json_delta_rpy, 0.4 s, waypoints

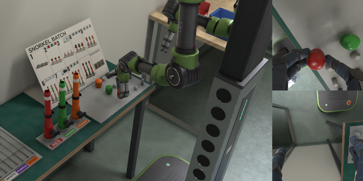R 334 -260 947, 0 0 -100, 0 100 0, 126, tips 0 -75 146, 12 74 147, -12 74 147. L 369 108 820, 0 0 -100, 83 -55 0, 28, tips 0 22 145, 12 -23 146, -12 -23 146. Base. Camera -468 1309 1984, 42 -67 -62, -80 -60 10

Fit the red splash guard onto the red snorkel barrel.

{"right": {"position": {"x": -0.2, "y": 0.2, "z": 0.1}, "index": {"index_x": 0.0, "index_y": -0.1, "index_z": 0.0}, "middle": {"middle_x": 0.0, "middle_y": -0.1, "middle_z": 0.0}}, "left": {"position": {"x": 11.5, "y": 76.2, "z": 89.7}, "rotation": {"roll": 0.2, "pitch": 0.4, "yaw": 0.1}, "grip": 0.10, "thumb": {"thumb_x": 0.0, "thumb_y": -15.9, "thumb_z": -6.1}, "index": {"index_x": 0.0, "index_y": 14.3, "index_z": -4.0}, "middle": {"middle_x": 0.0, "middle_y": 15.3, "middle_z": -4.9}}, "base": {"forward": 0.1, "left": 0.0, "turn_left": 0.0}}
